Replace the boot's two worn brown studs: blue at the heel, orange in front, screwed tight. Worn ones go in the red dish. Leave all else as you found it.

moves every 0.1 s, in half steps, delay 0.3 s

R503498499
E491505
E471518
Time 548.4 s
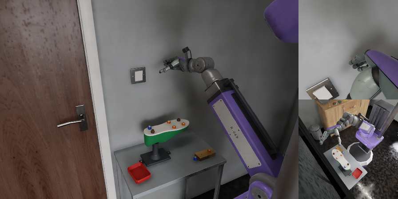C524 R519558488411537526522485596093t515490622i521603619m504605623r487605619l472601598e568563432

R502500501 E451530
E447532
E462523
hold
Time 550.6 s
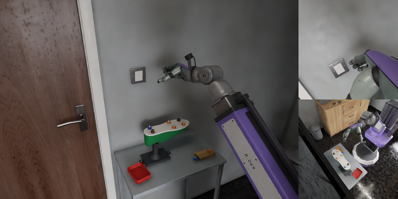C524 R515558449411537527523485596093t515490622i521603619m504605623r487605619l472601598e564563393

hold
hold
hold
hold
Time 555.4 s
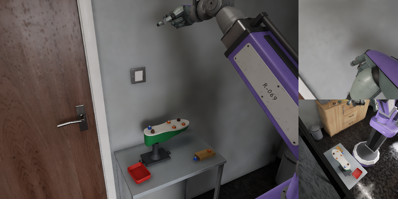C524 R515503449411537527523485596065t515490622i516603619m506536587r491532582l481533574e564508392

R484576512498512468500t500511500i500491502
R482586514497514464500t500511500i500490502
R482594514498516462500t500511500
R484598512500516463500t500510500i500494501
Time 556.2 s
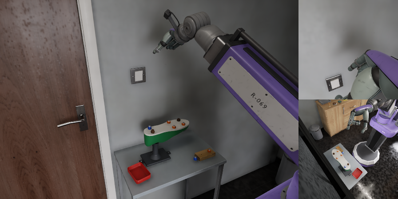C524 R510534454438568538530476592034t515512622i515586623m507536587r491531579l482532571e548522391

R489612503503516464500t500505500i500492500
R490610499505516464500t500506500i500497500
R492610498505514466500t500499500i500498500
R495610497505514466500t501507498i501487498m500500498r500500498l501500499
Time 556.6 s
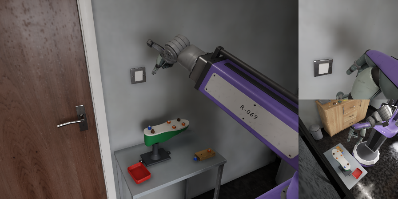C524 R508557455462580546534466588022t515518622i515573623m507536587r491531579l482532571e537537390

R498610493506512469500t500500499i500499500m499500500r500500499l501500500
R498610491506510469500t500503500
R503612488506510469500t501510498i501494499m500500499r500500499l500500499
R505614489508510469500t499499501i499502500m500500501r499500500l500500501
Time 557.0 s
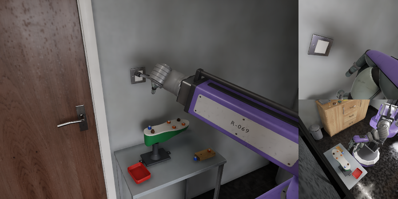C524 R507580455486584552533454583013t516523621i516565622m506536586r491531578l482532570e527555389

R508612486508508471500t499500500i500501500r499500500l500500501
R510602486507508475500t499497501i499507500m500500501r500500501
R511584489505506481500r501500500
R508556492504504486500
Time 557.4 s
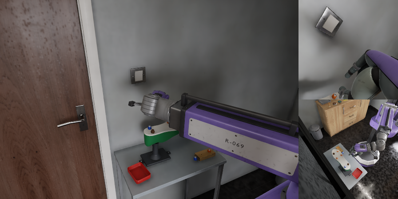C524 R508602453508582557527443578012t515525622i515568623m506536587r491531578l481532570e520576386

R505526495r500500499
R502506499
hold
hold
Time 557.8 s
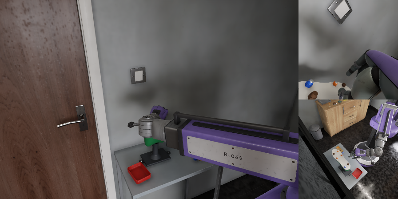C524 R510615451518578559523438575014t515524622i515571622m506536587r492531579l482532571e518589385

hold
hold
R504498499
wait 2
R504498501
hold
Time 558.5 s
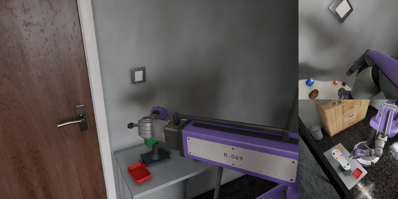C524 R510615451518579559523438575014t515524622i515571622m506536587r491531578l482532571e518589385

hold
R501500502494498500500
R498504508485494502500
R493510511476492504500
R490512514472490505500
R488514513470488504500
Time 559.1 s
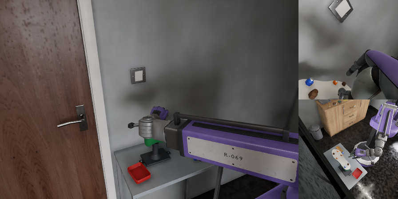C524 R510615451517581557523441577014t515524622i515571622m506536587r491531578l482532571e519587386

R490514516467486506500
R490514516467486506500
R491514518465486505500
R490514516465488505500
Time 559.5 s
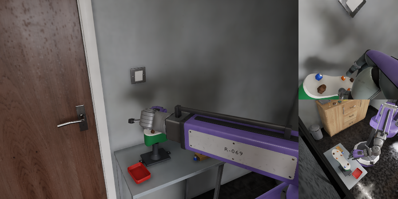C524 R507619453511591541518458589014t515524622i515571622m506536587r491531578l482532571e520582392

R490514516467488506500
R490514516469488506500
R490512514471488507500
R493510511478490505500
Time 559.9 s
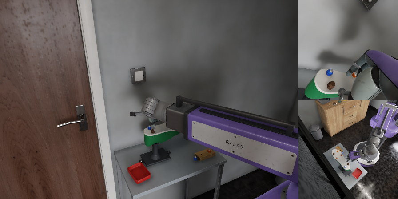C524 R504623456505598519511480597014t515524622i515571622m506536587r491531578l482532571e521577403

R498506506487494503500
R501502502493498502500
hold
hold
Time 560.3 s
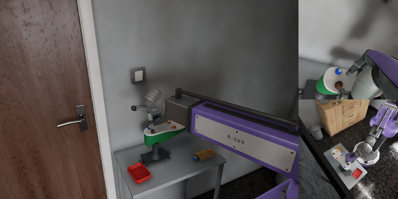C524 R502625458500600502504498600014t515524622i515571622m506536587r491531578l482532571e521575411

R503502503500516500500
R503506505500538500500
R501506504500570500500
R501504502500600500500
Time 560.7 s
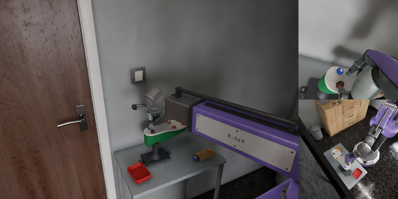C524 R502626458500600500505500600014t515524622i515571622m506536587r491531578l482532571e521575412

R502502501501616498500
R504502501499616498500
R502502501499590498500
R501502502499560498500
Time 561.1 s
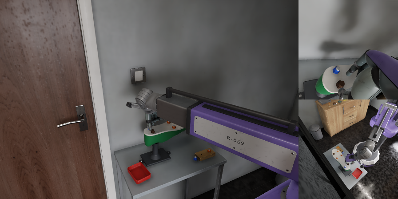C524 R502627459499600500555501584014t515524622i515571622m506536587r491531578l481532571e506576417

R502500501499530498500
R504498501500512500500
R504498499500502500500
hold
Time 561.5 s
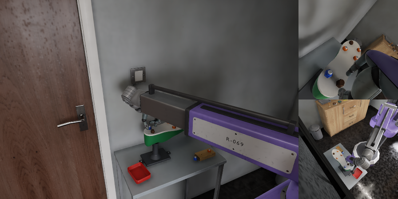C524 R502628459500600500591500542014t515524622i515571622m506536587r491531578l481532571e496577427

hold
R504512499
R506526500
R508534500
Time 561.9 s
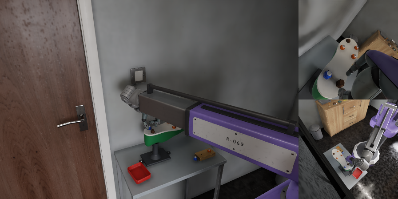C524 R502628459500600500592500540014t515524622i515571622m506536587r491531578l481532571e496577427

R508528500
R509516498498500501500
hold
R504500499
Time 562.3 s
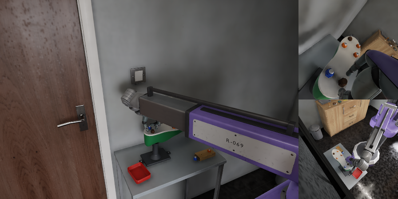C524 R503633459500600500592500540014t515524622i515571622m506536587r491531578l481532571e497582427

hold
hold
R502498501t500503500
R502496501t500504500i500499500
R502498499t500504500
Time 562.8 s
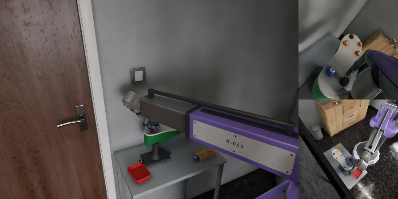C524 R503635459500600499592501540015t515524622i515571622m506536587r491531578l481532571e497582427

R502500499t500504500
R502502499t500504500
R502502501
R502504501t500504500i500504500
Rt500504500
Rt500504500
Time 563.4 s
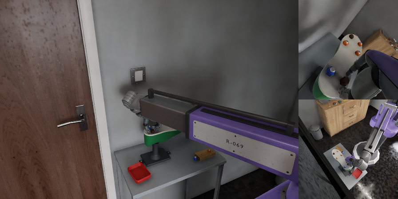C524 R503635459500600499592501540009t515529622i515570622m506536587r491531578l481532571e497582427

R504506501501498498500t500504500i500504501
R504506501501500498500t500505500
hold
Rt500506500i500504500
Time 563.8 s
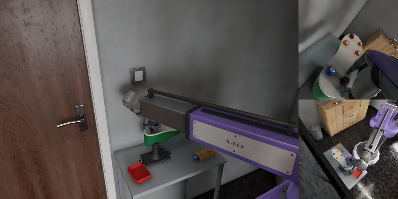C524 R503635459499600499591501541010t515530622i515575623m506536587r491531578l481532571e497582427

Rt500506499i500508499
Rt500506499
Rt500506499
hold
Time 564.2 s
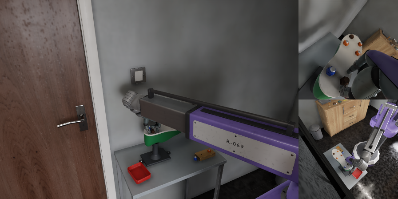C524 R503634459499600499592501540012t515531623i516580623m506536587r491531578l481532571e497582427

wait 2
R504506501501498498500t500500499i499497501
R504506499501490498500t501508496i500485500m500500498r500499498l501500499
R504506499501478498500t502520491i502472497m500498496r500499496l501500497
R504504499501468498500t504531484i504463492m500498496r500499496l502499496
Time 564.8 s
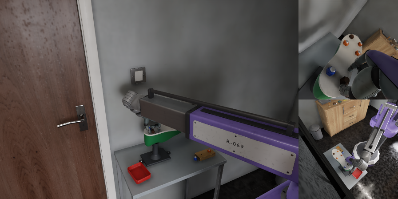C524 R503634459499600499591501541012t515533623i515585623m506536587r491531578l481532571e497582427

R506502502500462500500t504531484i504471491m500498496r500499496l502499496
R508502502500460500500t504531484i504475492m500498496r500499496l502500496
R506502502500460500500m500499496r500499496l502500496
R505502503502458501500t501531483i503475491m501499496r500499496l501499496
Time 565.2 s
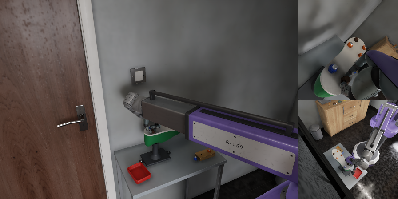C524 R503635459500600499582501558000t517537620i516565622m506534583r492530575l483531567e500583423

R503502505502458501500m501499496r500499496l501499496
R503502505500460500500m500499496r500499496l500500497
R503502505500458500500m500499496r500499496l500500498
R503502505502458501500m500499496r500499496l500500498
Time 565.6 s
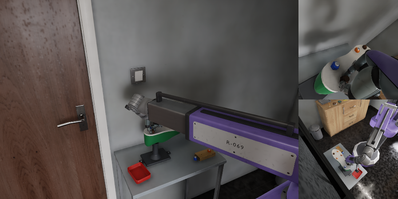C524 R503635458500600499563500578000t519538621i518565622m507533578r492529571l484530561e507583417

R505502505502462501500
R505502505500476500500t507530483m500500497r500500497l501501498
R505502503500490500500
hold
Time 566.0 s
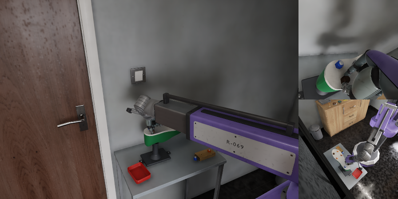C524 R503635459500600500539500592000t513538620i519564622m507532573r492528567l483530558e513583414

Rt509530483m500501498r500501498
R503502505
Rt505516493i500487496m500500499r500500499
R503498505t500501500i500501500m500499501r500499501
Rt500499500
R503498503500498500500i500501500
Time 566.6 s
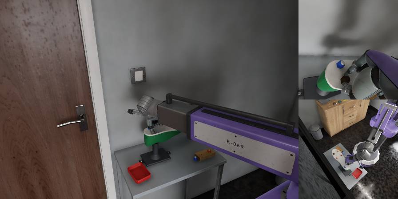C524 R503635459500600500535500594000t513538620i520564622m507532570r492529565l484531556e514583414

Rt500501499i500501500
R504498501500500500500t500501499i500502500
Rt500499499i500503500
Ri500502500
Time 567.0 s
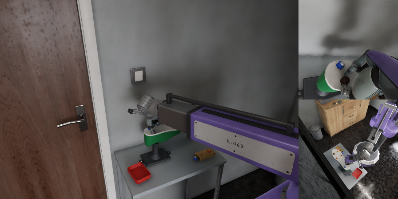C524 R503635459500600500534500594000t512535621i520566622m507532571r492528566l484531556e515582414

R502498501t501499499i500500501
Ri500498500
Ri500497500
Ri500497499
Rt500501501i500498500
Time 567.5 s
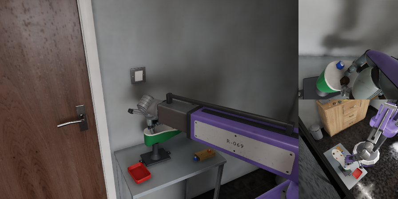C524 R503635459500600500535500594002t513533620i520568623m507532571r492528566l484531556e514582414

Ri500498500
Ri500498500
hold
R502492499i500498499
R502486499t500500499i500498499
hold
R504494501i500498500
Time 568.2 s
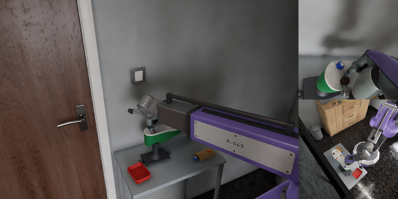C524 R503634459500600500535500594000t513533621i520564623m507532571r492528566l484531556e514582414

Ri500499500
hold
R502498499
R502498499500510500500
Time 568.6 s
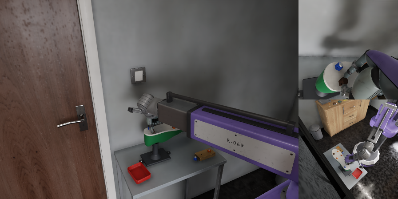C524 R503633459500600500535500594000t513533620i520562622m507532571r492528566l484531556e514581414

R502496499500530500500
R500498500500544500500
R502500501500550500500
R502502499500550500500
R502502499500550500500
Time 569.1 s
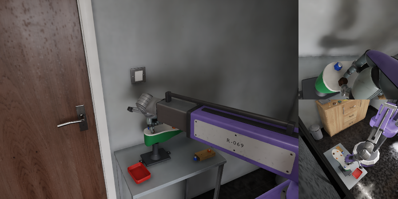C524 R503633459500600500546500589000t513533620i520562622m507532571r492528566l484531556e510581415

R502502501500550500500
R502502501500550500500
R502502499498550499500t502500502i495510501m499505516r499504512l498501514
R502504499498546499500t502501502
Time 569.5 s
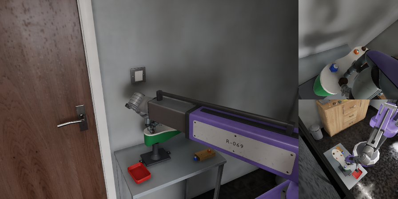C524 R503633459500600500574500567000t513533620i520562622m507532571r492528566l484531556e503581421

R502504501498532499500t502502502r499503509
R502504501t502506498i500494499m500501503r500500501l500501503
Rt502507497i501491499m500499498r500499497l501500499
Rt502509496i501490498m500498496r500499496l501500498
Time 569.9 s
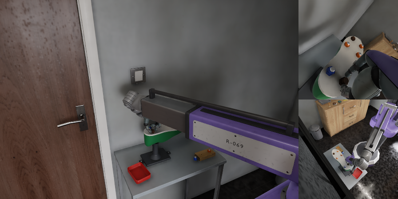C524 R503634459500600500592500539006t514533622i515571623m506536585r492531577l482531568e497582427

Rt502510497i501493499r500499496l501500497
Rt502511497i501493499m500499497r500499496
Rt502512496i501492499m500499497l501500498
R504500501t502513495i501490498r500500497
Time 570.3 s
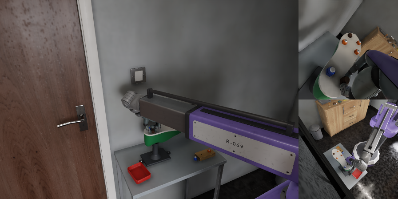C524 R503635459500600499593500536000t515535621i516564622m506535583r492530575l482532567e497583428

R506502502t502516494i502488497m500500498r500500497l501500499
R506504502500498500500t502518494i502486497r500500497
Rt502519493i502485496m501500498l501500499
R506506502t502520492i502484496r500500497
Rt502521491i502483495m500499498
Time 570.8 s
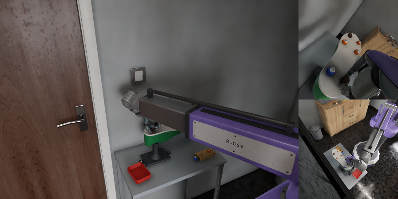C524 R503635459500600499593501536000t515535621i516563622m506534580r492530572l483531564e497583428

Rt503523491i503482495l501500499
Rt503524490i503481494r500500498
R504506501501500498500t503525489i503480494m500500499r500500497
Rt503526488i503479493
hold
Rt504528487i504477492m500500498r499500498l501500499
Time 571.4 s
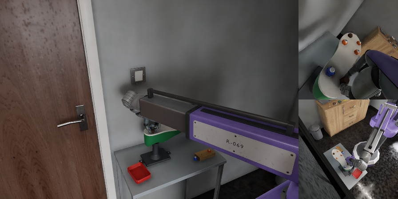C524 R503635459500600499593501537000t515535622i516562622m506533577r492530569l483531562e497583428

R506506502500498500500t504529486i504476491r499500497
R506506502500488500500t504530485i504474490
R505506503500476500500
R503506503501466498500t509531484i497474489m500500498r500500497l501500500
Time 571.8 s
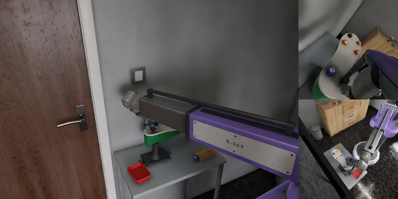C524 R503635459500600499593500537000t515535621i518562622m507533575r492530568l483531561e497583428

R504506501501462498500t512531483i498473488l501500499
R504506501500460500500t514532483i500472488
R504506499500458500500t514533482i502470487m500499499r500500497
R504506499500458500500t514534480i504469486m500499499
